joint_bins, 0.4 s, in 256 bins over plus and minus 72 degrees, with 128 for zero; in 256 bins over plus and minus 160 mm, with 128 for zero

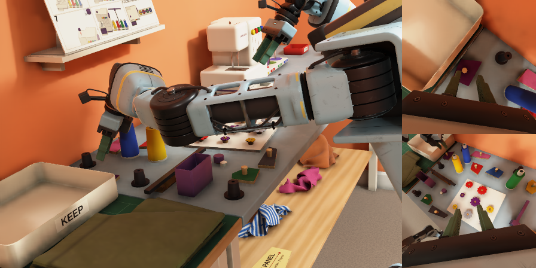R joints 96 53 -46 113 -92 78 -2, 539 -195 227, 37 53 -76, 82 -57 0, 36. L joints 108 26 -75 59 -127 82 65, 732 284 83, 37 23 -90, 53 -85 1, 36. Torso joints 376. Base. Camera -226 1056 551, 59 -73 -35, -79 -60 -10

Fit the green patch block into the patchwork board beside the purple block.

128 128 128 128 128 128 128 84 127 125 128 121 128 129 132 84 128 128 128 128
